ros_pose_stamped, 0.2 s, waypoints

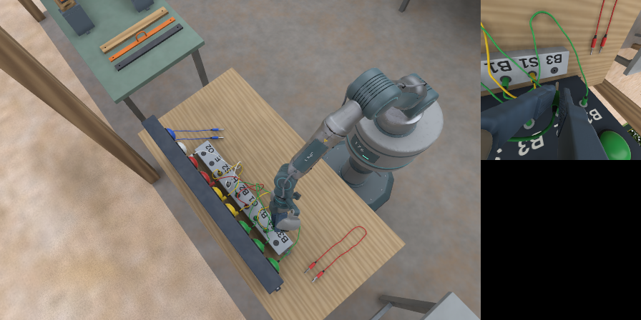R 700 37 170, 44 35 -82, 21 85 48, 11. Base. Camera 836 157 1382, -15 -33 -93, -78 61 -9
pose: {position: {x: 0.7005, y: 0.0366, z: 0.1705}, orientation: {x: 0.160, y: 0.941, z: 0.222, w: 0.197}}
gripper: {position: 0.0112}
base: {forward: 0.0000, left: 0.0000, turn_left: 0.000}

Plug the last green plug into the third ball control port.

pose: {position: {x: 0.7064, y: 0.0467, z: 0.1694}, orientation: {x: 0.085, y: 0.957, z: 0.182, w: 0.208}}
gripper: {position: 0.0001}
base: {forward: 0.0001, left: 0.0000, turn_left: 0.000}
